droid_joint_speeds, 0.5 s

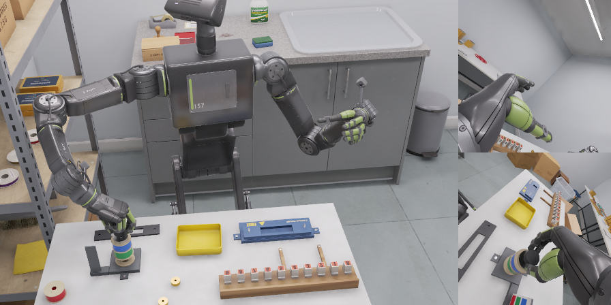R joints 97 67 -108 83 -50 66 104, 468 -345 988, -1 0 -100, 18 98 0, 26, tips 15 26 124, 26 67 125, 7 68 125, -10 40 61, -21 39 56. L joints 11 24 36 118 100 -63 39, 432 292 1227, 24 -97 9, -92 -26 -29, 96, tips 15 12 123, 21 -106 124, 4 -106 125, -13 -107 122, -28 -104 102. Torso joints 471. Base. Camera 1606 -221 2023, -80 14 -58, 19 98 -3

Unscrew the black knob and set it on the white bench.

[-0.11, -0.65, 0.05, -0.71, -0.15, 1.18, -1.68, 0.89, 0.000, 0.000, 0.000, 0.000, 0.000, 0.000, 0.000, -0.002, 0.000, 0.000, 0.001, -0.006, -0.001, 0.002, -0.005, 0.00, 0.00, 0.00, 0.00, 0.00, 0.00, 0.00, 0.00, 0.000, 0.000, 0.000, 0.000, 0.000, 0.000, 0.000, 0.000, 0.000, 0.000, 0.000, 0.000, 0.000, 0.000, 0.000, 0.001, 0.000, 0.000, 0.000]
